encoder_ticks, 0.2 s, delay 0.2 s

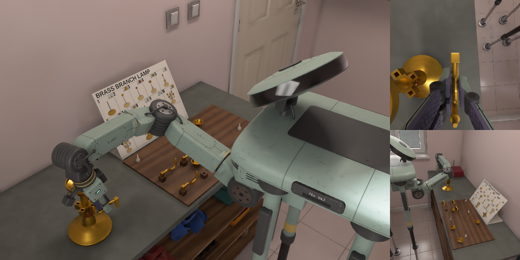R joints 0 112 -80 90 -62 116 16, 547 320 1012, -6 -29 -96, -98 18 0, 9. Torso joints 616. Base. Camera -133 840 1903, 45 -67 -59, -82 -57 2
2044,3324,1139,3077,1338,3364,2236,9,616,0,0,2048

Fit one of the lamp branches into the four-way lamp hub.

1949,3330,1053,2959,1212,3321,1824,0,616,0,0,2048
